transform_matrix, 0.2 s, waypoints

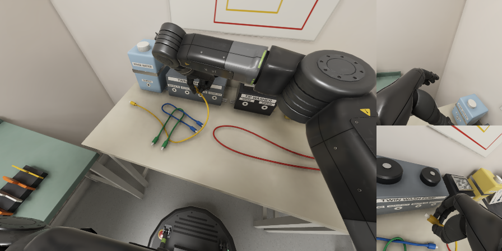R 556 75 141, 6 6 -100, 68 -73 -1, 8, tips 15 36 124, 24 61 125, 7 56 125, -10 42 56, -22 42 51. L 406 325 466, 76 -8 -64, -17 -98 -8, 96, tips 15 12 123, 21 -106 124, 4 -106 125, -13 -107 122, -28 -104 102. Base. Head 12 46. Camera 135 16 483, 58 14 -80, 20 -98 -3
right matrix: 0.727 0.685 0.059 0.556 0.682 -0.729 0.064 0.075 0.087 -0.006 -0.996 0.141; gripper: 0.008; thumb: 0.015 0.036 0.124; index: 0.024 0.061 0.125; middle: 0.007 0.056 0.125; ring: -0.010 0.042 0.056; little: -0.022 0.042 0.051
left matrix: 0.621 -0.173 0.764 0.406 -0.169 -0.982 -0.085 0.325 0.765 -0.077 -0.639 0.466; gripper: 0.096; thumb: 0.015 0.012 0.123; index: 0.021 -0.106 0.124; middle: 0.004 -0.106 0.125; ring: -0.013 -0.107 0.122; little: -0.028 -0.104 0.102
base: 0.000 0.000 0.000
head: 0.201 0.800

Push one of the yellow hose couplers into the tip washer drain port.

right matrix: 0.727 0.685 0.059 0.556 0.682 -0.729 0.061 0.077 0.085 -0.004 -0.996 0.140; gripper: 0.000; thumb: 0.018 0.062 0.112; index: 0.022 0.048 0.120; middle: 0.005 0.043 0.118; ring: -0.011 0.042 0.056
left matrix: 0.621 -0.173 0.764 0.406 -0.167 -0.982 -0.086 0.327 0.766 -0.075 -0.639 0.466
base: -0.010 -0.047 -0.066
